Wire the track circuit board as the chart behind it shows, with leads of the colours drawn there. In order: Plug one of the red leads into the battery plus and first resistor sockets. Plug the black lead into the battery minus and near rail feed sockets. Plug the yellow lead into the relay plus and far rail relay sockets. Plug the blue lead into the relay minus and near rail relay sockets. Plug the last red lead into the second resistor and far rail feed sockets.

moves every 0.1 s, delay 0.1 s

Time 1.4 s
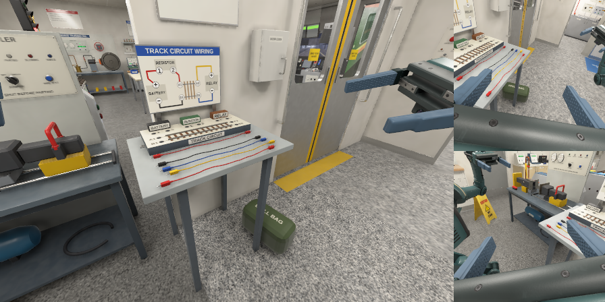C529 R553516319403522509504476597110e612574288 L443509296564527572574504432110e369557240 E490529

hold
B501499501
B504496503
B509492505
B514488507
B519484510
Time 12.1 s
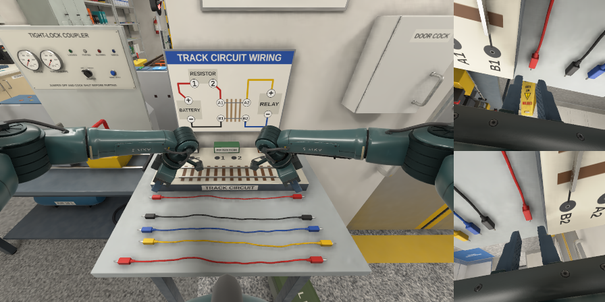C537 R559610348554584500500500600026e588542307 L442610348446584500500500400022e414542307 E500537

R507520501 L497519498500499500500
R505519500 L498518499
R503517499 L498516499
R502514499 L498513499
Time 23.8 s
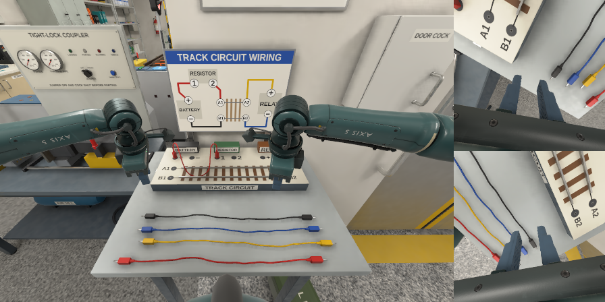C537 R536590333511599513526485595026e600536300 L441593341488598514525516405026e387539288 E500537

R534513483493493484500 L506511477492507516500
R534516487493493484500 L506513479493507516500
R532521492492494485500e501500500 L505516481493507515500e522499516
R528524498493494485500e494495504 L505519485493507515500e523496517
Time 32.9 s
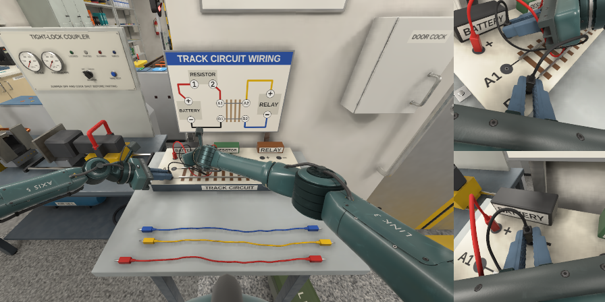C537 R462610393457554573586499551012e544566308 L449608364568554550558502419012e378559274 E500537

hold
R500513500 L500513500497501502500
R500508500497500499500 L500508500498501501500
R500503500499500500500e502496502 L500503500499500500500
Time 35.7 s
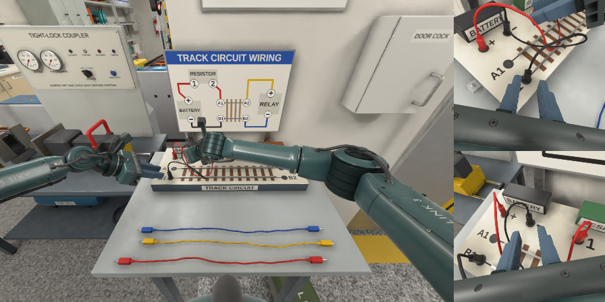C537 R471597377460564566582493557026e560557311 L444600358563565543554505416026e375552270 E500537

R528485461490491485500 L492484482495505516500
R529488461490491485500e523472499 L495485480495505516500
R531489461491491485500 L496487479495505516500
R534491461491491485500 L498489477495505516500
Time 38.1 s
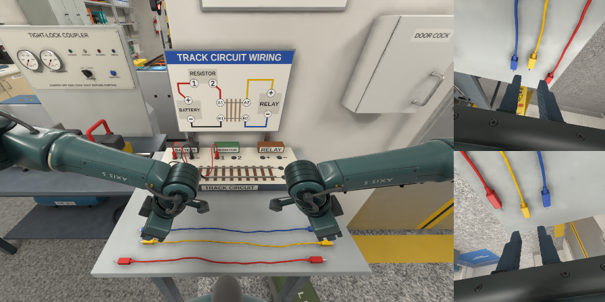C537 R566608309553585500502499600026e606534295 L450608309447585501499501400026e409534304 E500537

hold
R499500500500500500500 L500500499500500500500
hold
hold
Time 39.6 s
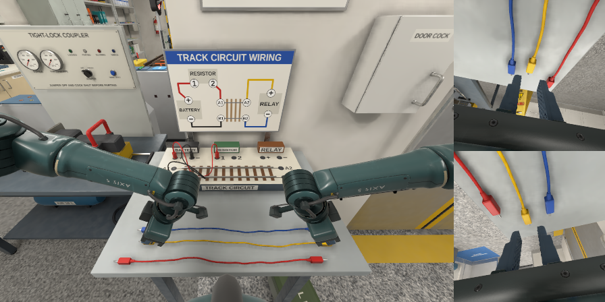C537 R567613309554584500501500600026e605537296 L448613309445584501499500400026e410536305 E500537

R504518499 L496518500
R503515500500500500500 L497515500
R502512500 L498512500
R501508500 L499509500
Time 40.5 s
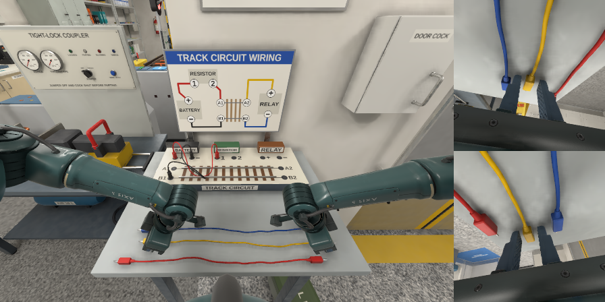C537 R569622309554584499502500600026e605542297 L446622309445584501499500400026e410542305 E500537

hold
hold
hold
hold
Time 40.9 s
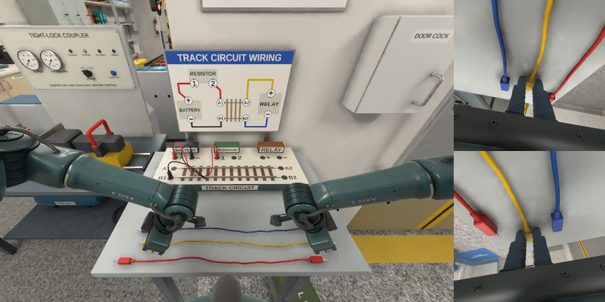C537 R569622309554584499502500600012e605542297 L447622309445584500499500400012e410542305 E500537

R500496500500500501500 L501493502501500499500
R499490501501501503500 L505484503502499497500
R496482504503503508500 L513473504504496492500
R494477507505504513500 L521467506506493488500
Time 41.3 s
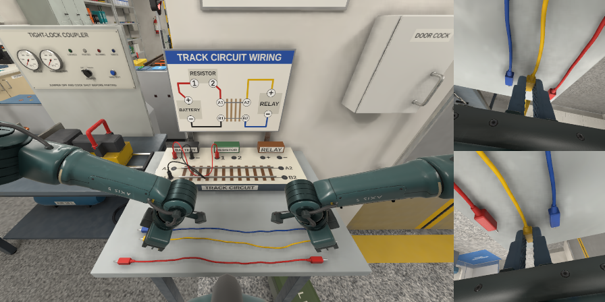C537 R568618309550587500504498600012e608540294 L449615309450587502501503400012e408538304 E500537

R494475511506505515500 L528466510507492486500
R494476514506506515500 L533469514507492485500
R494478517505506515500 L536474518508492485500
R494479519505505516500 L538477520508492485500e508491503
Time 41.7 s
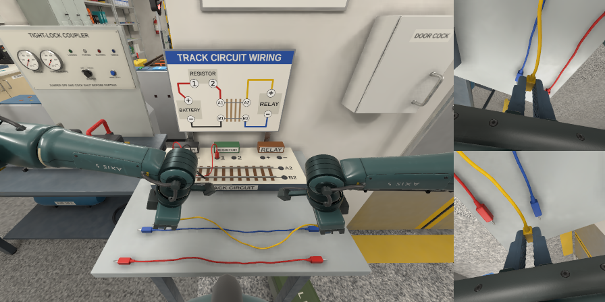C537 R565608315529596504513492599012e616535285 L463602315469595507515512402012e407533303 E500537

R495480521506505516500 L539481522508492485500e510492504
R496482523506505515500 L539484524508493485500e509494504
R496484524506506515500 L540486527508493484500
R496485525506506515500 L539488528508492484500
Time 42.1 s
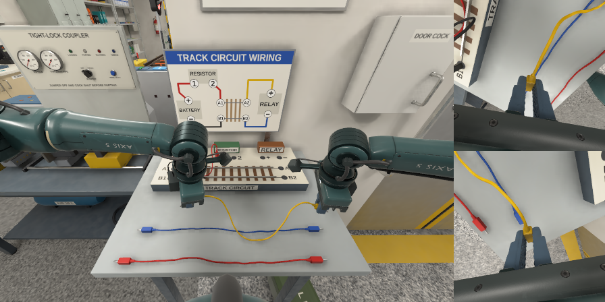C537 R563601323509599510522488597012e621535280 L478595324487598515528518406012e411530304 E500537

R496486527506505516500 L539491529508492485500
R496488528506505516500 L537492531508493485500
R496490528506506515500e504501494 L537493533509493485500
R496491528506506515500e503501495 L536495533509492485500
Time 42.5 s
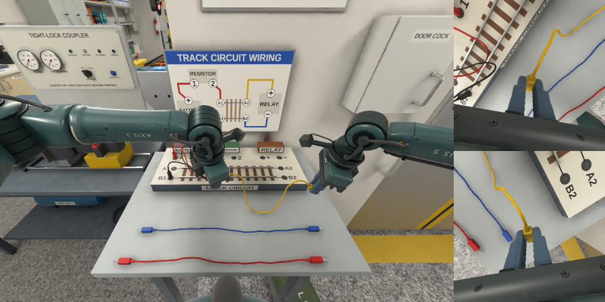C537 R561595335487597519533486593012e624536275 L494591337507596526543520412012e417532307 E500537

R497492529506505515500e502503497 L535497534508492485500
R497494530506505515500 L533499535508493485500
R496496530507505516500 L533499537509493485500
R496499530507505516500 L532501537509493485500
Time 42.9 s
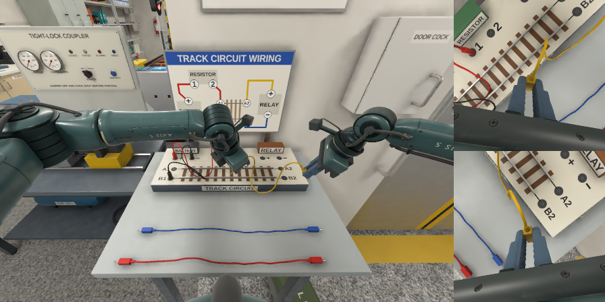C537 R559592348467590529544487589012e625537274 L509590353524589539558519421012e424536310 E500537

R496501530506506516500 L531502537508493484500
R495504529506506515500 L529505537508492484500
R494506528506505515500 L528507538509492485500
R494509527506505515500 L528509538509493485500
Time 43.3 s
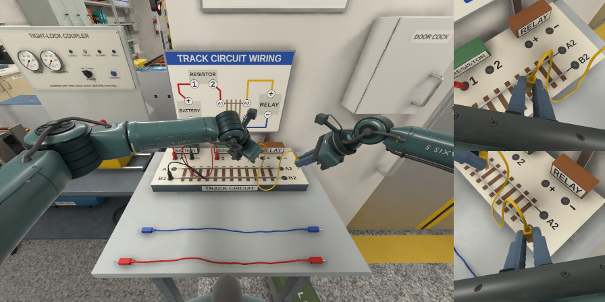C537 R557593363449575541555492583012e624543276 L524591371539575554572512431012e434546312 E500537

R493512526506505516500 L527512538508493485500
R491514523506505516500 L524515537508493485500
R491516518505505513500 L521518532508493487500
R492516514505505511500 L517520527507494489500
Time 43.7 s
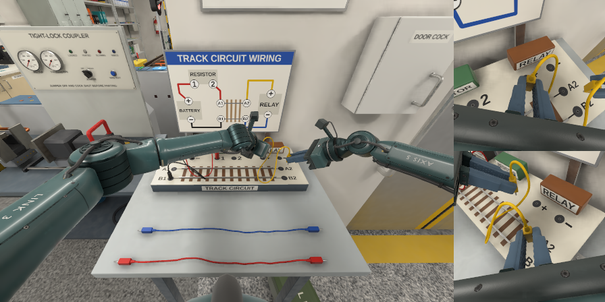C537 R553599373437559551562498579012e621552278 L535597387547559566580503441012e446557311 E500537

R494512509 L512517518
R496508504 L506512509
R498503502500500500500 L502506503
hold
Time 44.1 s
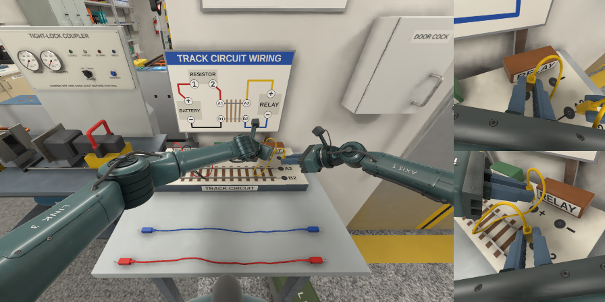C537 R552603375435554554564499577012e619556279 L538602392548554569582500443012e453561309 E500537

hold
hold
R500504500 L500505500
R501508501 L500508500
R501508502 L500508499
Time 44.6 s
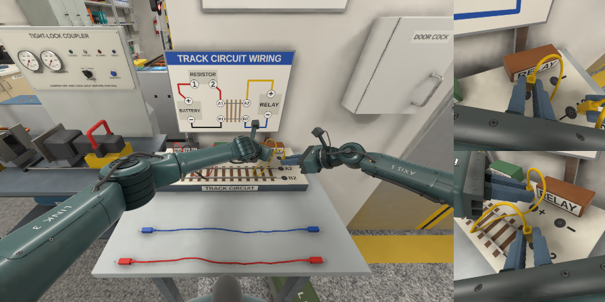C537 R552604375435554554564500577012e619557280 L538604392548554569582501443012e454561309 E500537

R500506501 L500507499
R499506500 L499506500
R500507500 L500506500
R500507500 L500508500
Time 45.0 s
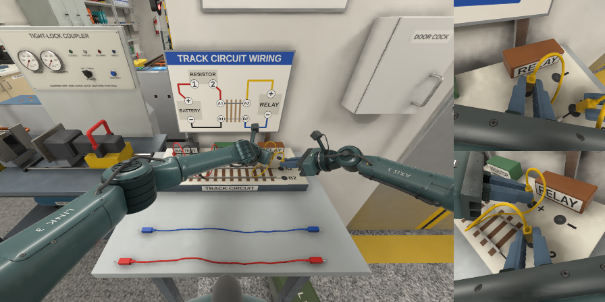C537 R552608376435554554564500577012e618559280 L538607392548554569582501443012e454564308 E500537

R500508500 L500509500
R500507500
L500505500
hold
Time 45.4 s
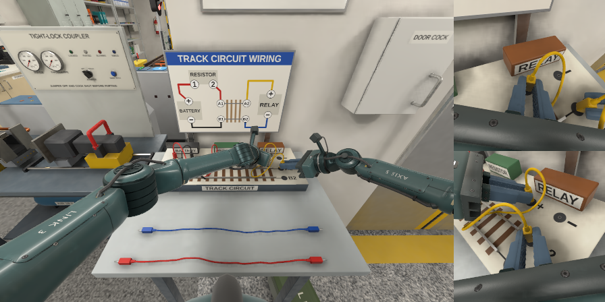C537 R552609376435553555564499577012e618560280 L538609392548553570582501443012e455565308 E500537

hold
R500508500499500499500 L501508501
R500512500498500498500 L501512501498500501500
R500515500 L501515501497500501500
R500517500497499498500 L501516501497500502500
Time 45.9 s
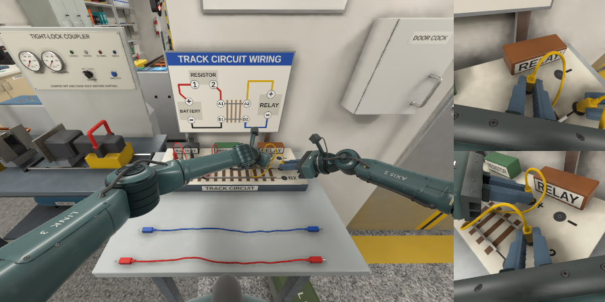C537 R552610377436554555564499577012e618560281 L538610393548554569582501443012e456565308 E500537

R499515500 L500516500497500502500
R500517500 L500517500
R500517500497500497500
L501518500
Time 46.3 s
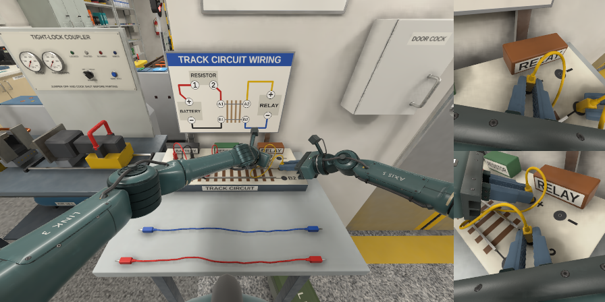C537 R552611377436554555564499577012e617561282 L538610394548554569582501443012e457565309 E500537

hold
hold
R500513500497499499500 L501513500
R500508500498499499500 L501508500498500501500e499498502
R500503500499499500500e502496501 L500503500500500500500e497498502
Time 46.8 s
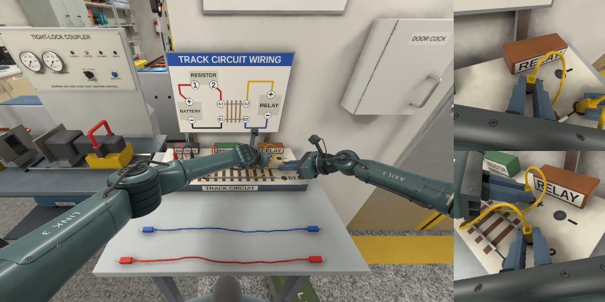C537 R552610377436554555564499577012e618561282 L538610393548554569582501443012e457565308 E500537

R500499499500500500500 L500499500500500499500
R500498499500500500500
L501498500
L501498500501500500500
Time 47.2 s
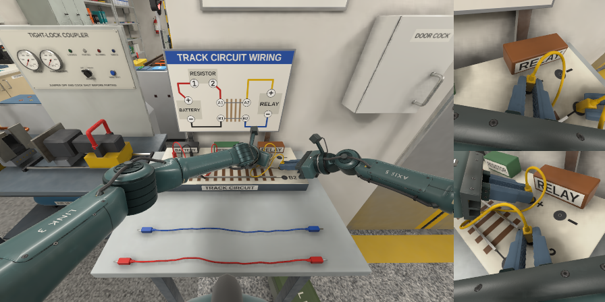C537 R552610376435554554564499577012e618559280 L538609392548554569582500443012e455564308 E500537

hold
hold
R500498499500500500514 L500498500501500500514
hold
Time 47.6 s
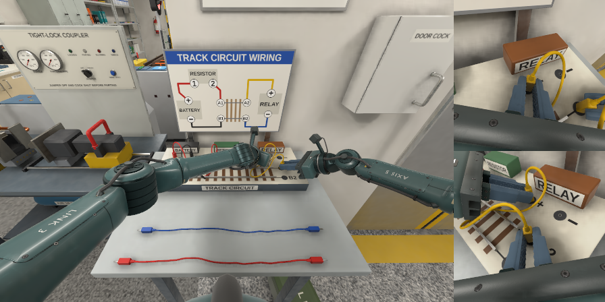C537 R552610376435554554564499577012e618559280 L538609392548554569582500443013e455564308 E500537

hold
hold
L500502500
hold
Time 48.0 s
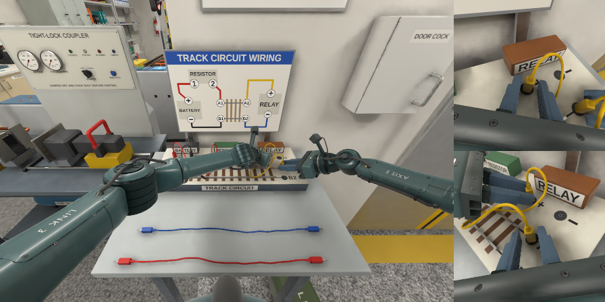C537 R552610376435554554564499577026e618559280 L538609392548554570582501443026e455564308 E500537

hold
hold
R502497499 L497495496
R505493496 L493488490499500500500
R508488492498498496500 L487480483498502503500
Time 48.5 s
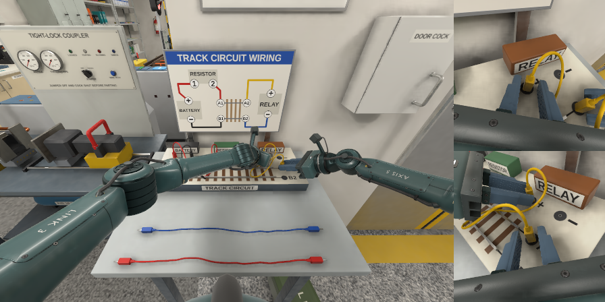C537 R552609376435554554564499577026e618559280 L538608391548554570582501443026e453564308 E500537

R510485488497497492500 L484475476496504507500
R512483486496496488500 L481475471494505511500
R511485485494495486500 L479478469492507514500
R511485484494494485500 L476482467491508516500e476465503
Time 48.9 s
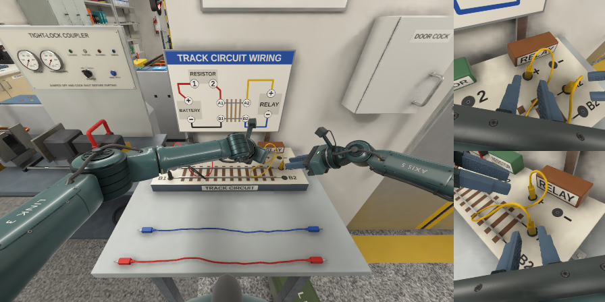C537 R556603371440562550561496579026e622551278 L531598382546561564579505439026e441556311 E500537

R509486482494494484500 L474485466491508516500
R508486480494495484500 L473487465491508516500
R507487479494495484500 L471489464491508516500
R505489477494494484500 L469491465491507516500
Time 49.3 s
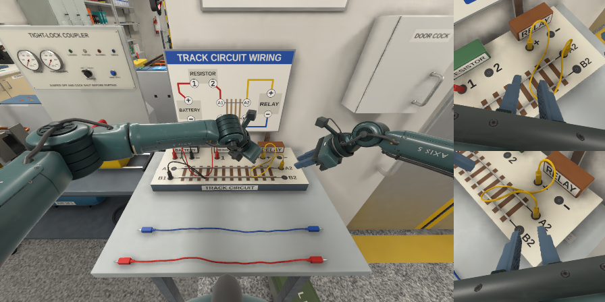C537 R561596363453579539552489585026e623543277 L521591367536578551569514429026e431543311 E500537

R503490476494494484500 L469493465491507515500
R502492475494494484500 L467495465491508515500
R501495475494494485500e497486503 L466496467491508516500
R500497474493495485500 L465498468491508516500
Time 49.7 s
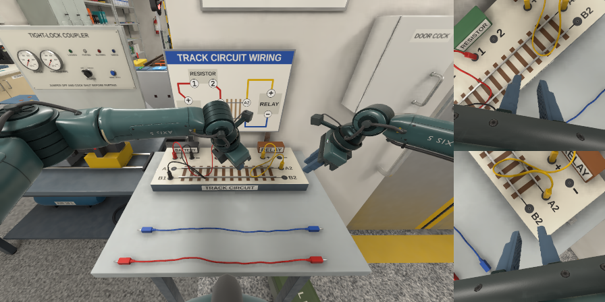C537 R563592353470591528541485590026e623537276 L507588351523590537556519420026e423535309 E500537

R500498473493495484500 L463498468491508516500
R499500473494494484500 L461500469491508516500
R498502474494494484500 L461502470491508516500
R497505475494494484500 L460503473491507516500
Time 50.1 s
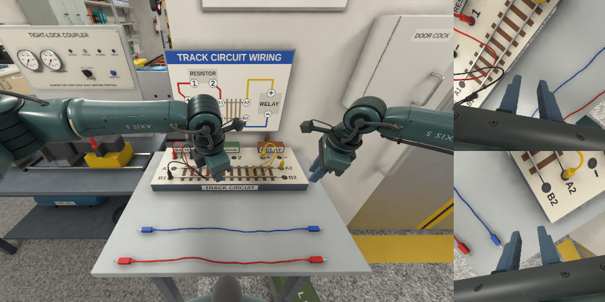C537 R563591341491598518530485594026e621532279 L491587338505597524542520411026e416530307 E500537

R496506475494494485500 L459505474491507516500
R497508476494495485500 L458507476491508515500e485493492
R497511477494495484500 L457509478492508515500
R497514479494494484500 L457511481492507516500
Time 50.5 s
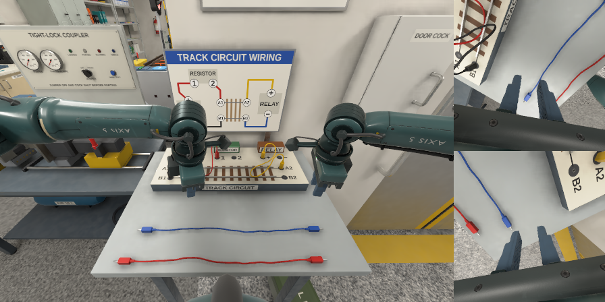C537 R562594330513599510519488597026e617530284 L474589326484598513526517405026e410528303 E500537

R497516481494494485500 L458514484491507516500
R498518484494495485500 L460519487491508515500
R499519487494495484500 L463524490492508515500
R500520491494495485500 L471528494493507514500
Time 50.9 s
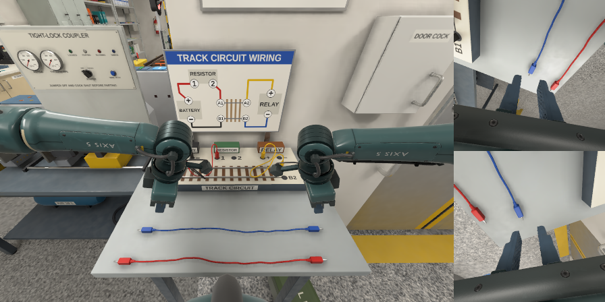C537 R561601322535593504508493599026e608530292 L455596319463593504512509401026e404529301 E500537

R501519494495495487500e476505518 L479529496493506513500
R501514497497497491500 L489522498495504510500
R500508499498498495500 L495514499497503506500
L499507500
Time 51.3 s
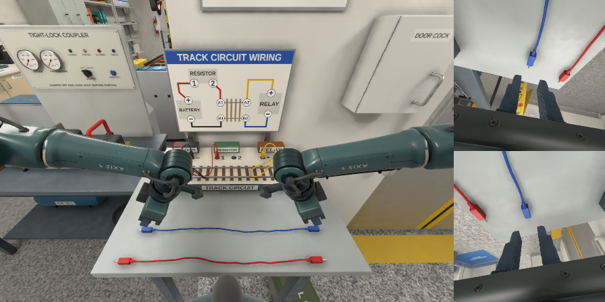C537 R561608319553585500501499600026e598532301 L446607317446584500501500400026e407535303 E500537

R501501500
R500500500500500500500
R500500500
hold
hold
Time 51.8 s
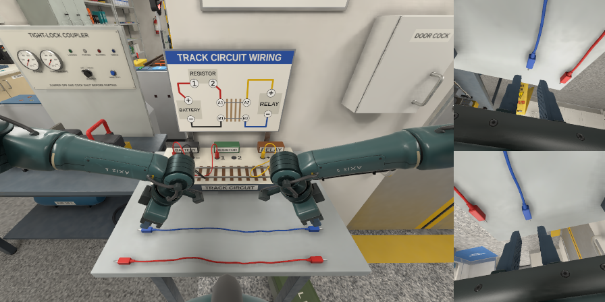C537 R561609319554584500500500600026e598532301 L446609317445584499501500400026e407535303 E500537

L500499500
hold
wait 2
R502505500 L499504500
R504510500 L497510500
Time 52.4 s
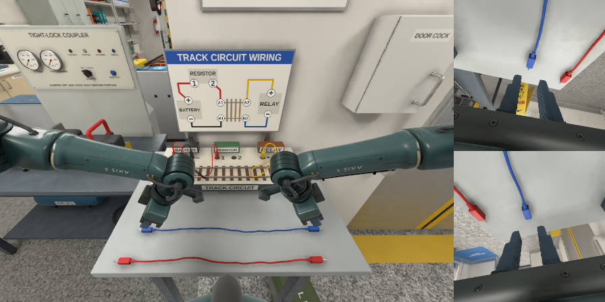C537 R561609319554584500500500600026e598532301 L446608317446584500501500400026e407535303 E500537

R505515500 L495515500
R505517500 L494518500
R505519500 L495518500
R504518500500499499500 L497517500500501500500
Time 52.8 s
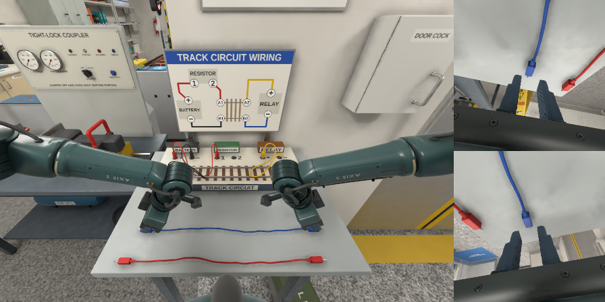C537 R563615319554584500500500600026e598536301 L444615317445584499501500400026e407538303 E500537

R502515500 L497515500
R501512500500500500500 L498513500
R501509500 L499509500
R501506500 L500505500
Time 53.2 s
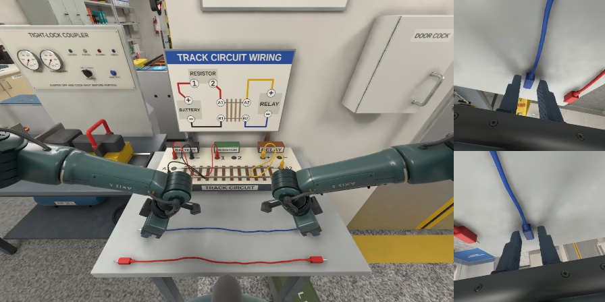C537 R564622319555584500500500600026e598539301 L443621317445584500500500400026e407542303 E500537

hold
hold
R500501500500500500474 L500501500500500500474
hold
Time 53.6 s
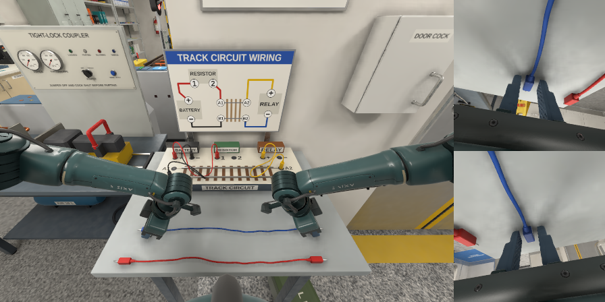C537 R564622319555584500500500600022e598540302 L442622317445584500500499400020e407542304 E500537

hold
hold
hold
hold
R500496500500500501500 L501493501501499499500
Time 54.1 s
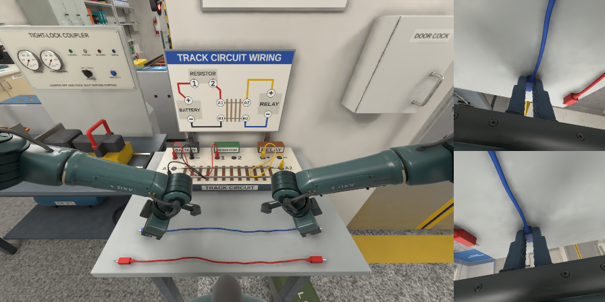C537 R564622319555584500500500600012e598540302 L443622317445584500500500400012e407542304 E500537

R499489500500500502500 L505485502502498497500
R497479501502502507500 L513475502504497493500
R495473500504504512500 L522469503506495488500e492482495
R494470501505505514500 L530468506507493485500e494482496
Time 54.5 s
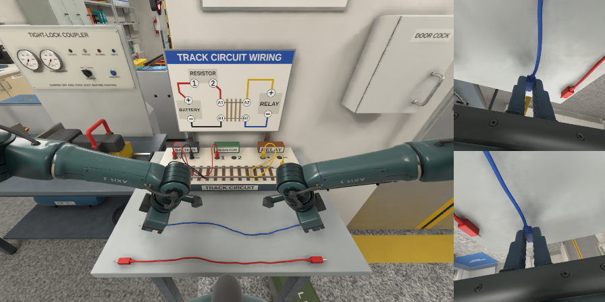C537 R564616319549587501502498600012e601537299 L446614318452588502504504400012e406539302 E500537

R494469502505505515500 L535472508507492484500e501487499
R495470506504504515500 L537477509506493485500
R497472510504504515500 L540479510507493485500
R499476517505505515500 L542481512507493485500
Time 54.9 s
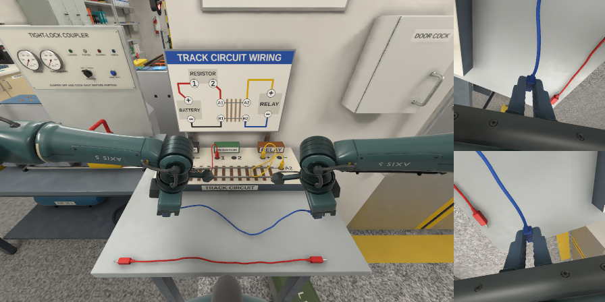C537 R561603321528596505509492599012e611532290 L462602321472596507517512402012e405533302 E500537

R501479523505505514500 L543484513507493484500
R502484527504505514500 L543487514507493484500
R503488530505505515500 L544488514508493484500
R505492531505504515500e508503490 L544489515508493485500
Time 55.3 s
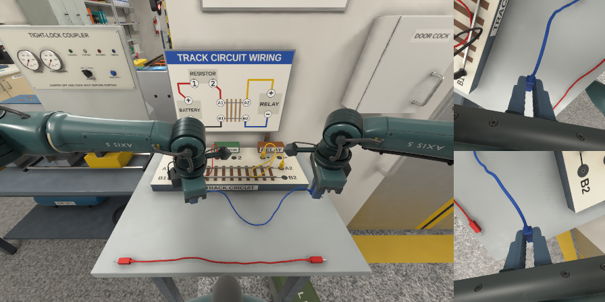C537 R561595331507599510519489597012e618531283 L480595327494599516531517406012e410533304 E500537

R506495531505504515500e506503492 L544490516508494485500
R505496532505505515500 L544492517507494484500
R505497532505505514500 L544493517507493484500e519505507
R505497533505505514500 L544494518508493485500e520505507
